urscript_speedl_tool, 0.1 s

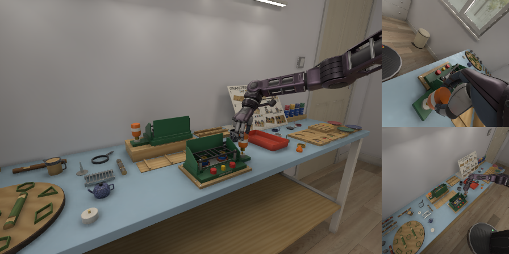R 210 252 697, 0 100 0, -71 0 -71, 31, tips 12 17 104, 20 60 105, 5 61 105, -9 36 47, -18 35 43. Base. Camera 355, 0 29 96, 100 1 0

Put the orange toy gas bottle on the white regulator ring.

speedl(in_tool([0.000, -0.001, 0.032, 0.00, 0.00, 0.00]), a=5)
rq_move(205)
set_thumb([0.000, 0.000, 0.000])
set_index([0.000, 0.000, 0.000])
set_middle([0.000, 0.000, 0.000])
set_ring([0.000, 0.000, 0.000])
set_little([0.000, 0.000, 0.000])
set_base([0.000, 0.000, 0.00])
